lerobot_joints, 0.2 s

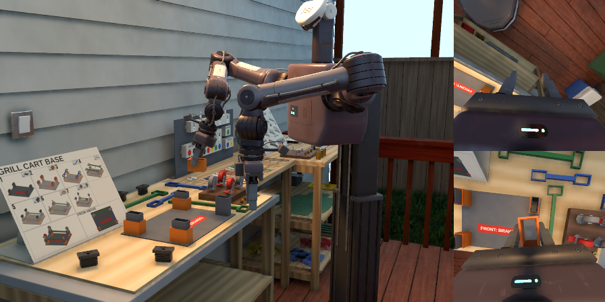R joints 117 46 -122 125 -77 -11 19, 446 -230 207, 29 -20 -94, -56 -83 0, 37. L joints 117 61 -124 112 -76 8 123, 438 304 196, 0 0 -100, 25 97 0, 52. Torso joints 799. Base. Camera 913 1465 564, -32 -93 -18, -94 33 0
{"right_j1.pos": 117.0, "right_j2.pos": 46.0, "right_j3.pos": -121.7, "right_j4.pos": 124.7, "right_j5.pos": -76.8, "right_j6.pos": -10.6, "right_j7.pos": 19.1, "right_grip.pos": 34, "left_j1.pos": 117.3, "left_j2.pos": 61.4, "left_j3.pos": -123.8, "left_j4.pos": 111.6, "left_j5.pos": -76.4, "left_j6.pos": 8.1, "left_j7.pos": 122.6, "left_grip.pos": 48, "t1.pos": 799.5, "forward.pos": 0.0, "left.pos": 0.0, "turn_left.pos": 0.0}

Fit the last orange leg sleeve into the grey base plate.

{"right_j1.pos": 114.8, "right_j2.pos": 37.5, "right_j3.pos": -124.7, "right_j4.pos": 127.4, "right_j5.pos": -74.6, "right_j6.pos": -12.0, "right_j7.pos": 34.7, "right_grip.pos": 29, "left_j1.pos": 117.3, "left_j2.pos": 61.4, "left_j3.pos": -123.8, "left_j4.pos": 111.6, "left_j5.pos": -76.4, "left_j6.pos": 8.2, "left_j7.pos": 122.6, "left_grip.pos": 48, "t1.pos": 799.1, "forward.pos": 0.1, "left.pos": 0.0, "turn_left.pos": 0.0}
